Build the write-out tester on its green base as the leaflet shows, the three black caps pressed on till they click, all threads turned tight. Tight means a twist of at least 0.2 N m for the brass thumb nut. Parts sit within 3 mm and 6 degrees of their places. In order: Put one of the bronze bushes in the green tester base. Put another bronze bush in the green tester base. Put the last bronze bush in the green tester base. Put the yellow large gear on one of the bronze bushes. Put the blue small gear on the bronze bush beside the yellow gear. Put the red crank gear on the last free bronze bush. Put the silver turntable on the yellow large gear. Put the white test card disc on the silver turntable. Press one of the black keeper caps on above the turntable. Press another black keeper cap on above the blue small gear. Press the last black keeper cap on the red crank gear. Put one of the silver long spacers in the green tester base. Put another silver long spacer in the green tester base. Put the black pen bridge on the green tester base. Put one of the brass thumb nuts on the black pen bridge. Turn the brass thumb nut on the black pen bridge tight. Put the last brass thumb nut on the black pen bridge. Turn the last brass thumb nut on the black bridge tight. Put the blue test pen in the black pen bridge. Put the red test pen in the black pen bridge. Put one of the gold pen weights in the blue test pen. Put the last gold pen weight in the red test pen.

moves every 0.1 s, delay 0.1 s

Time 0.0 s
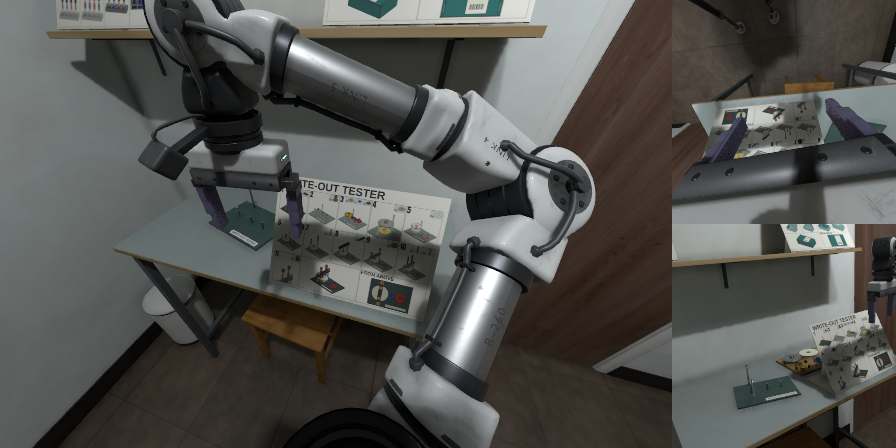C538 R473555319500600500402501517110e554533308

hold
R500497500
R500490500e500491500
R500483500e500482500
R500480500e501479500
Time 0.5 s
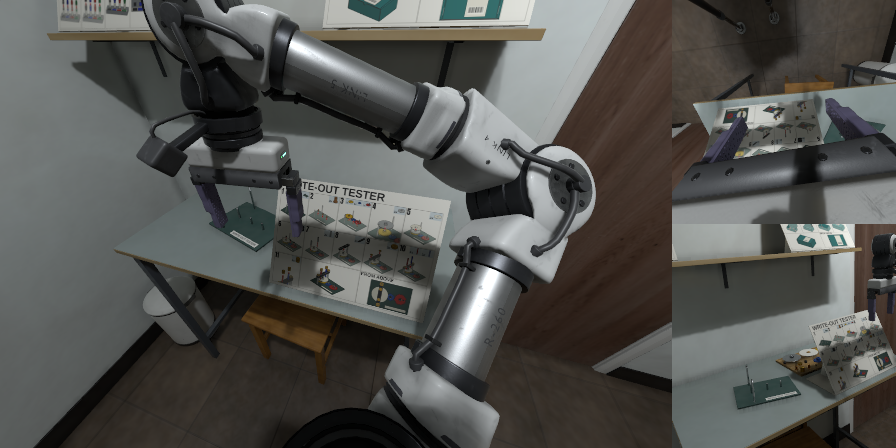C538 R473555319500600500402500517110e554533307

R500484500e501483500
R500491500e500490500
hold
hold
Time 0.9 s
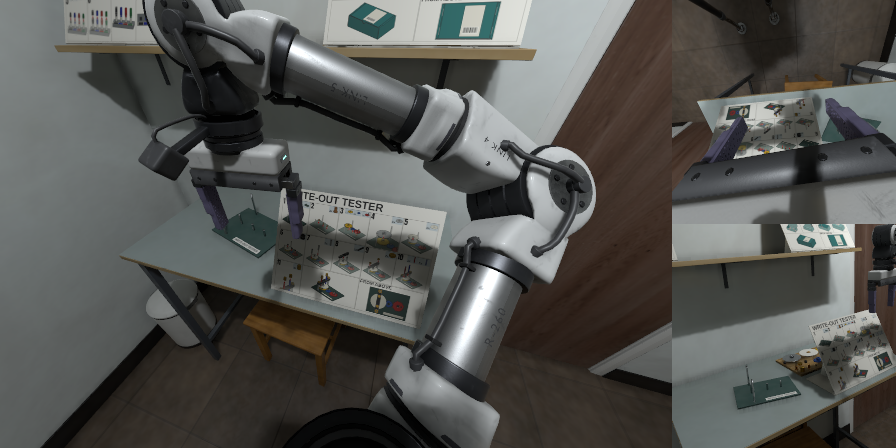C538 R473555319500600500402500517110e554533307

hold
hold
R483489507495506509460
R465479514489513517460
R459475516485515518460
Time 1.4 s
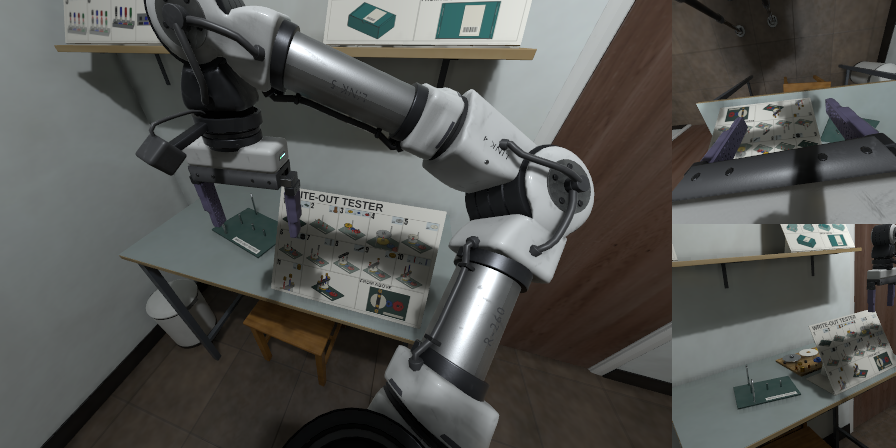C538 R468552321491599495403493524110e551533310

R460475514483515517460
R460475511480514516460e478515524
R460475508477513514460e475518526
R460476505475512511465e473512521
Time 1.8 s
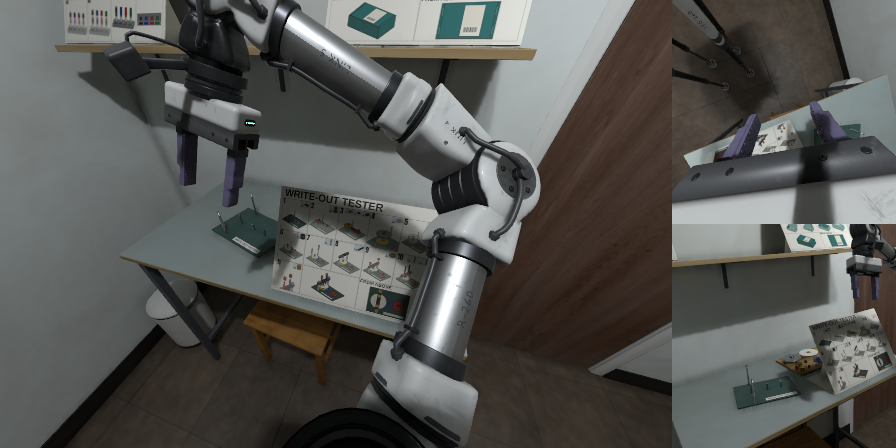C538 R450541326465590473415481548058e541537319

R461476501473511508500e473508517
R462476496471509506500e471508516
R463476494470506503500e469508515
R465475490469503500500
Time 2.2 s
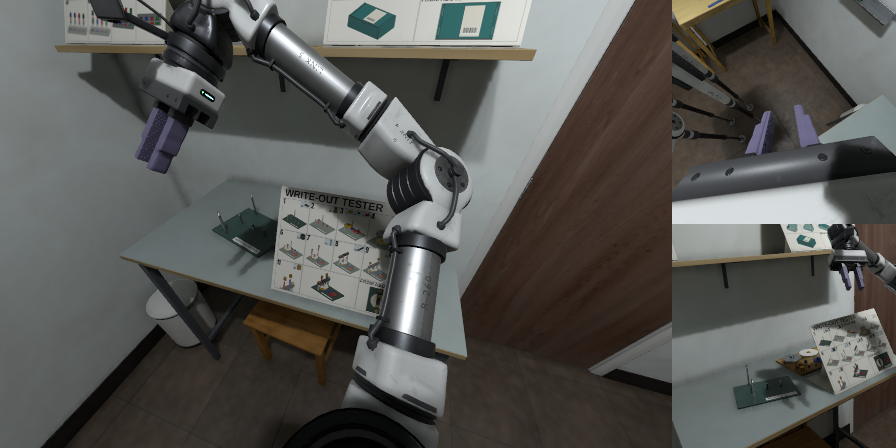C538 R433531326450568446425497566030e528540326

R467473484468501497500
R472473479468497494500
R476471476469494492500
R482469473470491490500
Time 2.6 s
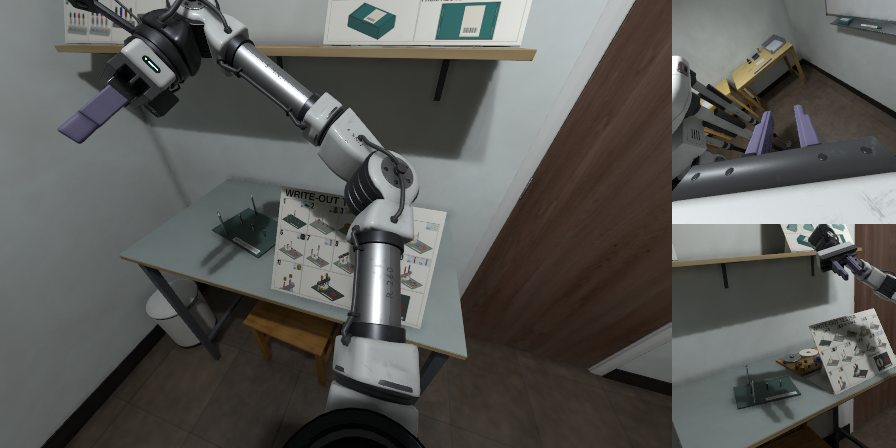C538 R419519319454539420426533558030e512544331

R488467470472487488500
R496466468474483486500
R504464467477479486500e467503499
R514463468480476486500e470499497
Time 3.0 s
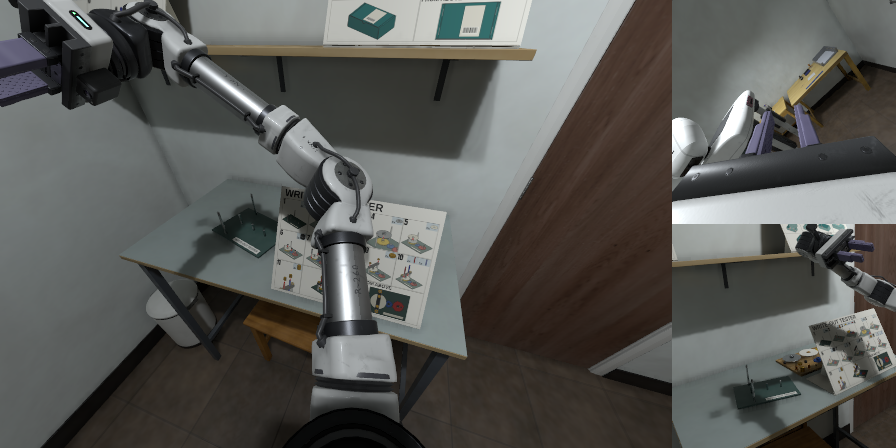C538 R415504306478509403427565522030e496546332

R523463470484473485500e471501497
R533465474488470486500e471507498
R542468479492467488500e472509498
R551473486497465490500e473511497
